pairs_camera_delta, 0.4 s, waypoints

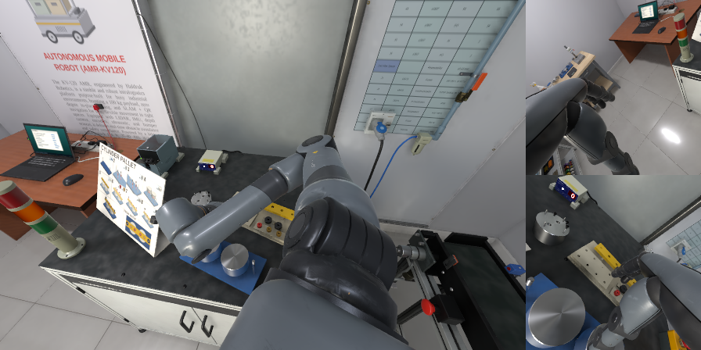R -140 166 628, 11 74 66, 33 -65 68, 96, tips 17 -13 122, 29 104 124, 6 107 125, -13 40 67. L -523 259 -93, 0 76 65, 87 32 -38, 96, tips 17 13 122, 29 -106 123, 6 -107 125, -18 -107 121. Base. Head -60 40. Camera 690, 0 -76 -65

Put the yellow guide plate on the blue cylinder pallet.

R: position x=+0 y=+0 z=+0 thumb thumb_x=+0 thumb_y=+0 thumb_z=+0 index index_x=+0 index_y=+2 index_z=+0 middle middle_x=+0 middle_y=+0 middle_z=+0 ring ring_x=+0 ring_y=+0 ring_z=+0 | L: position x=+0 y=+0 z=+0 rotation rx=+0.0 ry=+0.0 rz=+0.0 | base forward=-11 left=+0 turn_left=-2.9
